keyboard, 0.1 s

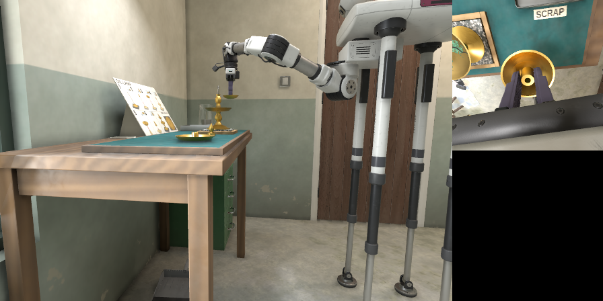R 23 -122 1401, -1 100 0, 4 0 100, 21. Base. Camera 894, 0 12 99, 100 0 0

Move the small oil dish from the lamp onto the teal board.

> d1 f22 w4 x9
